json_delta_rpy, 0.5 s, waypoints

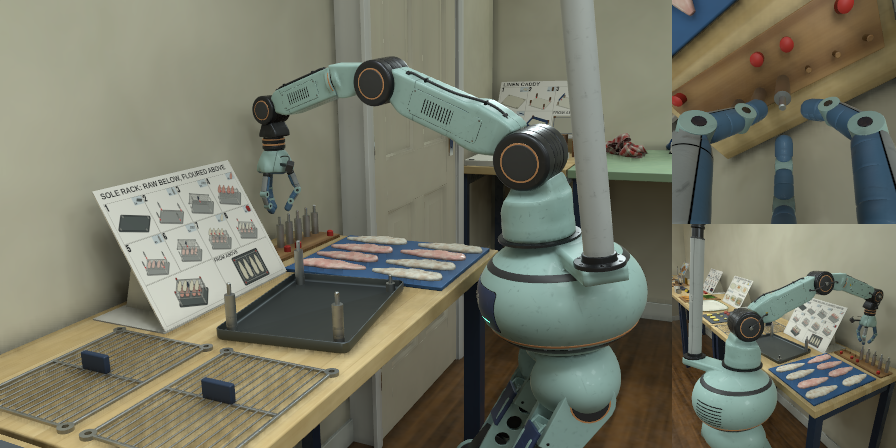R 531 -399 121, 0 1 -100, 100 -1 0, 34, tips 0 -25 146, 22 13 147, -22 12 147. Base. Camera 358 1439 495, 1 -97 -23, -100 0 -4

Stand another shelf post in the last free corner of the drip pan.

{"arm": {"position": {"x": -0.5, "y": 0.5, "z": -41.0}, "rotation": {"roll": -0.1, "pitch": -0.1, "yaw": 0.0}, "grip": 0.23, "thumb": {"thumb_x": 0.0, "thumb_y": 1.0, "thumb_z": 0.0}, "index": {"index_x": -0.6, "index_y": -0.3, "index_z": -0.7}, "middle": {"middle_x": 1.0, "middle_y": 0.0, "middle_z": 0.0}}}
